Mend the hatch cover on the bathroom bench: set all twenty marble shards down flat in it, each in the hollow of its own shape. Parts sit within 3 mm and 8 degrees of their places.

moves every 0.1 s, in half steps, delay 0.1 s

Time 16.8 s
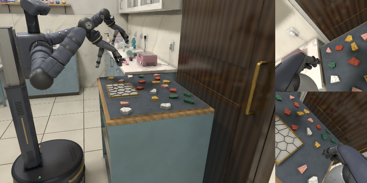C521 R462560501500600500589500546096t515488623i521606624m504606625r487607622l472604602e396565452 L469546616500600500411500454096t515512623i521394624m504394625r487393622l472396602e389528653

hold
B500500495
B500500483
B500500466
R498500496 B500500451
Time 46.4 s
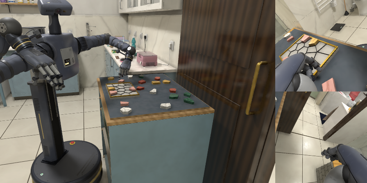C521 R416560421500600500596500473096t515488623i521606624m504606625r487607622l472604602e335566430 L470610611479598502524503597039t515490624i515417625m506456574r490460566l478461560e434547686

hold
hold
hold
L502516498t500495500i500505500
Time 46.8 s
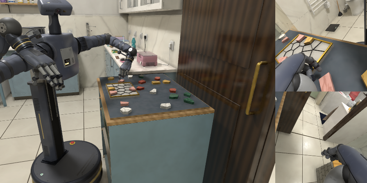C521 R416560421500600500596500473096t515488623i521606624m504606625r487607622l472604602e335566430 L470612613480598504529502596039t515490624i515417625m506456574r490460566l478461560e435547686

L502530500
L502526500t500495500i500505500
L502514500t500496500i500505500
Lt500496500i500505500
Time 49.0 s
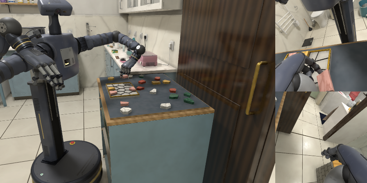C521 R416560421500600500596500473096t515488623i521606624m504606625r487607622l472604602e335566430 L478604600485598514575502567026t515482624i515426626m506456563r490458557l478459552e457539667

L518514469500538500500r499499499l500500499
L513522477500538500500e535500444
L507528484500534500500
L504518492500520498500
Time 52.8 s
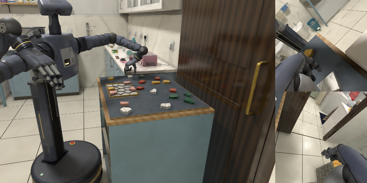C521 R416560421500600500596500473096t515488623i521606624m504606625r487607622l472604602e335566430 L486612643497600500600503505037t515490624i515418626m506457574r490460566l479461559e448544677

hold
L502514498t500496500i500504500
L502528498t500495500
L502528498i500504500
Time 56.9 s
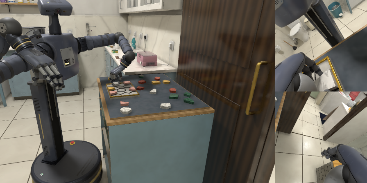C521 R416560421500600500596500473096t515488623i521606624m504606625r487607622l472604602e335566430 L461614586498600501595502531021t515479624i515432625m506455563r489458556l478458551e463542660

L500500500
hold
Lt500490498i502510498
Lt500497500i501503500
Lt500501500i500499500
L500498500t500502500i500498500
L500494500t500503500i500497500
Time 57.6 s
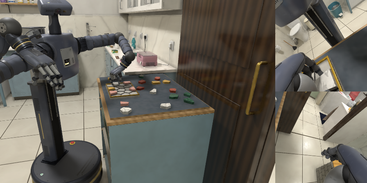C521 R416560421500600500596500473096t515488623i521606624m504606625r487607622l472604602e335566430 L461614586498600500595502531023t515480624i515431626m506454563r489458556l478458551e463542659

L502472500t500504500i500496500
L508452504500496500500t500511500i500487500m500501505r500500503l500501501e492478508
L525452514500490500500t500512500i500485500m500502507r500501504l501502505e487476513
L547464525500486500500t500508500m500502507r500500505l500501504
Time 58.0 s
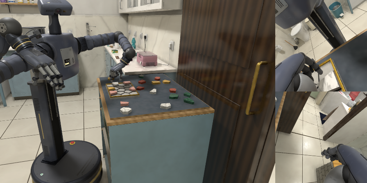C521 R416560421500600500596500473096t515488623i521606624m504606625r487607622l472604602e335566430 L463606587498600500594502534038t515490625i515419626m506456567r490458558l478460553e461539661

L568482534500484500500m500501507r500500504
L584494541500484500500r500500504l500500502
L591500548500484500500r500500502
L595502548500486500500r500500502l501500502e504502494
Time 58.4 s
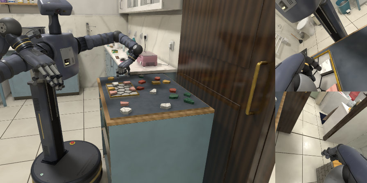C521 R416560421500600500596500473096t515488623i521606624m504606625r487607622l472604602e335566430 L478604594498600500590502544043t515493624i515414626m506457573r490458563l478460556e460539663

L597508548500486498500m500500501r500500502l501500502e513506485
L597516548500484498500e517510479
L589524545500484498500r500501501e520512475
L576524539500484498500l500500501
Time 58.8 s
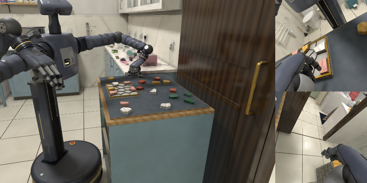C521 R416560421500600500596500473096t515488623i521606624m504606625r487607622l472604602e335566430 L498606604498600499584502554043t515493624i515413626m506457574r490458565l478460558e462541661

L556528527500486498500r500501501
L539528518500488498500l500501501
L521520509502492500500
hold
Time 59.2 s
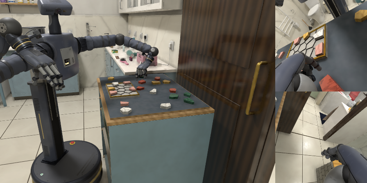C521 R416560421500600500596500473096t515488623i521606624m504606625r487607622l472604602e335566430 L509612609498600499579502562043t515493624i515413626m506457574r490459566l478461559e465545656

Ll501500500
L498500500500500498500
hold
hold
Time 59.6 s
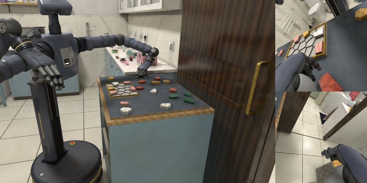C521 R416560421500600500596500473096t515488623i521606624m504606625r487607622l472604602e335566430 L509612609499600499578502562043t515493624i515413626m506457574r490459566l479461559e465545656

L502514500t500497500i500502500
L502528500t500496500i500503500
L500528500t500496500
L500516500t500496500i500503500
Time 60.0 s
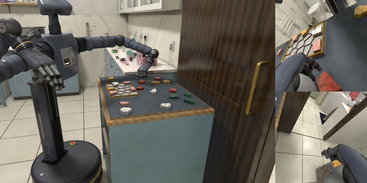C521 R416560421500600500596500473096t515488623i521606624m504606625r487607622l472604602e335566430 L510616609499600499578502562039t515490624i515416626m506457574r490459566l479461559e466547655

Lt500496500i500504500
hold
Lt500497500i500504500
Lt500497500i500505500
Lt500496500i500505500
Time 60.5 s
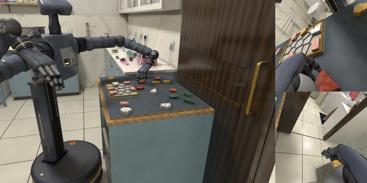C521 R416560421500600500596500473096t515488623i521606624m504606625r487607622l472604602e335566430 L510617609499600499578501562033t515486624i515420626m506457574r490459566l479461559e466548655

Lt500498500i500503500
Lt501493499i501507499m500500498r500500498l500500499
L500496500t501489498i501511498m500500497r500500497l501500497
L498474500500504500500m500500497
L492450498500508500500t500487498i501512498m500500497r500500497e496472504
L473444488500518500500m500500497r500500497l501500497
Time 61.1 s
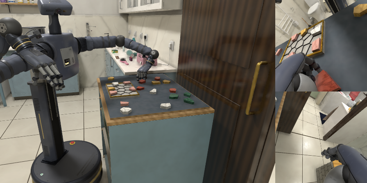C521 R416560421500600500596500473096t515488623i521606624m504606625r487607622l472604602e335566430 L510615609499600499579502561031t515486624i515423625m506457572r490460564l479461557e466547655

L453452479500528500500m500500497
L434464470500532500500t501487499m500500497r500500497
L418476463500532500500m500500497r500499497l500500498
L408488458500532502500e489486513
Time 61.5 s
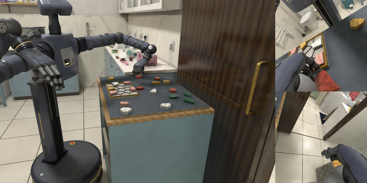C521 R416560421500600500596500473096t515488623i521606624m504606625r487607622l472604602e335566430 L498605604499600499590501544031t515485624i515423625m506457568r490460560l479461554e463541659

L404496456500532502500m500500497r500499497l500499498e491486510
L402500456500532502500e498488500
L400500456500532502500
L400500456500532502500m500499498r500499499l500499499
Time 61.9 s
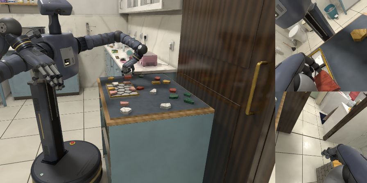C521 R416560421500600500596500473096t515488623i521606624m504606625r487607622l472604602e335566430 L480604596499600500597501524031t515485624i515423625m506457565r490459557l479460552e462538660

L404502456500532500500
L412508461498532500500e518496469
L426512466498538502500m500499500r499499499l500499500e522492461
L457508479500564502500e532494440
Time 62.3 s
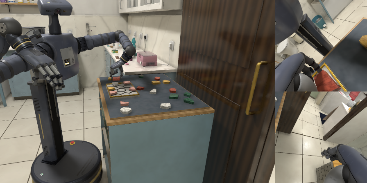C521 R416560421500600500596500473096t515488623i521606624m504606625r487607622l472604602e335566430 L460605588499600500600501500031t515485624i515423625m506456563r490458557l478459551e464538656

L486504493500594502500e537496422
L500500498500608502500e533494420
L500500500500612500500
L498498500500612500500e518488435
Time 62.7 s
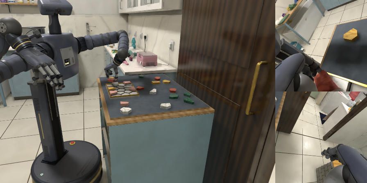C521 R416560421500600500596500473096t515488623i521606624m504606625r487607622l472604602e335565430 L455606585498600501582502443031t515485624i515423625m506455563r489457556l478458551e471536641

L496500498500606500500e512474441
L486512493502576500500e507470442
L477522491502544500500e507486452
L480518493500520500500e504498470
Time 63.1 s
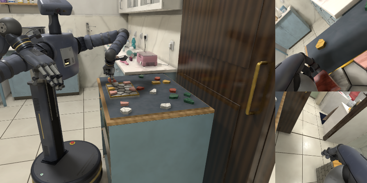C521 R416560421500600500596500473096t515488623i521606624m504606625r487607622l472604602e335565430 L453607584499600502523502403031t515485624i515423625m506455563r489457556l478458551e474532628

hold
hold
hold
L500510496502498500500
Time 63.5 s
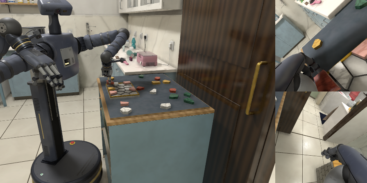C521 R416560421500600500596500473096t515488623i521606624m504606625r487607622l472604602e335566430 L451609584500600502514502401031t515485624i515423625m506455563r489457556l478458551e474532624

L500520494506500498500
L500522496508500498500
L500518498506498498500
L500510500504498500500
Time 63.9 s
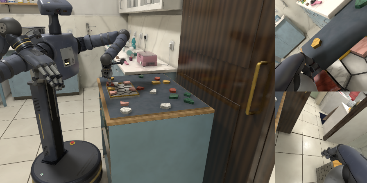C521 R416560421500600500596500473096t515488623i521606624m504606625r487607622l472604602e335566430 L451613583500600506515506401031t515485624i515423625m506455563r489457556l478458551e475535620

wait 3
Lt501494499i501506499
Lt500501500i500501500
L500498502t500502500i500499500
L500494502t500503500i500497500
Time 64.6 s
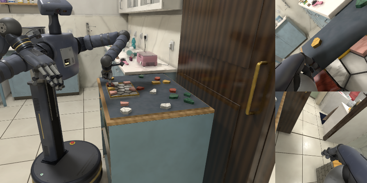C521 R416560421500600500596500473096t515488623i521606624m504606625r487607622l472604602e335566430 L451614583500600507515507401032t515486624i515422625m506455563r489457556l478458551e475535620

L500472502500496500500t500503500i500496500
L500452508500490500500t500505500i500494500m500501503r500501502l500501501
L496452526498480500500m500501506r500501504l500500503
L495466546498468500500m500502507l500501503e482476567
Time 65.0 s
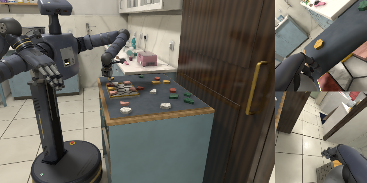C521 R416560421500600500596500473096t515488623i521606624m504606625r487607622l472604602e335566430 L451608584500600507519507402038t515490624i515418625m506455564r489458556l478458551e474532622

L494484568498462500500t500501500m500501507r500501506l501502506
L493496582498462500500m500500505
L493500590498464500500r500501505l500500503
L492502594498462500500m500500502r500500502l500500502e445514617
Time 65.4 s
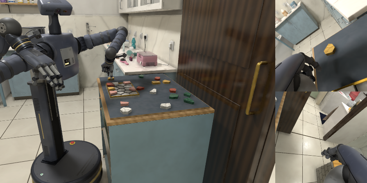C521 R416560421500600500596500473096t515488623i521606624m504606625r487607622l472604602e335566430 L450604596499600505542505410042t515492624i515415625m506457572r490459563l478461557e470530641

L490508596498462500500m500500501r500500502e431518620
L490516594498462500500e423530610
L491522586500464498500e422534598
L494524574500464498500l501500501
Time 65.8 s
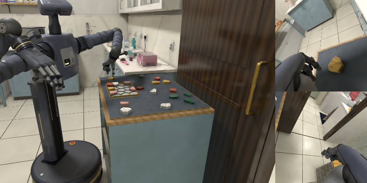C521 R416560421500600500596500473096t515488623i521606624m504606625r487607622l472604602e335566430 L448606619498600502568503427042t515492624i515415625m506457574r490459566l478461559e452536672

L495528556500464498500
L496528540500468500500
L499518520500480500500
L500506506
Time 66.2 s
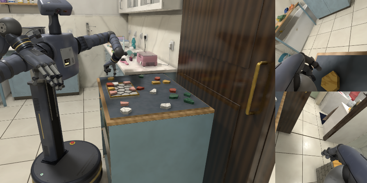C521 R416560421500600500596500473096t515488623i521606624m504606625r487607622l472604602e335566430 L447611629498600501583502444042t515492624i515415625m506457574r490459566l479461560e442542681

hold
hold
L500516498t500496500i500504500
L502530498t500495500i500505500
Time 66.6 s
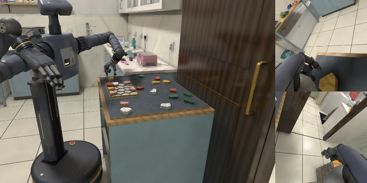C521 R416560421500600500596500473096t515488623i521606624m504606625r487607622l472604602e335566430 L447612630498600501585502447042t515492624i515415625m506457574r490459566l479461560e441542682

L502528500i500505500
L500514500t500496500i500505500
Lt500497500i500505500
L500500500t500497500i500505500
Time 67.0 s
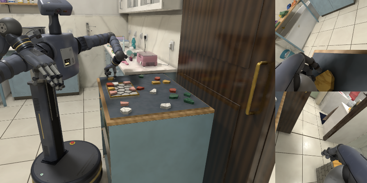C521 R416560421500600500596500473096t515488623i521606624m504606625r487607622l472604602e335566430 L447617630498600501585502447034t515488624i515420625m506457574r490459566l479461560e442543681

Lt500496500i500505500
Lt500496500i500505500
Lt500496500i500505500
Lt501500500i500501500
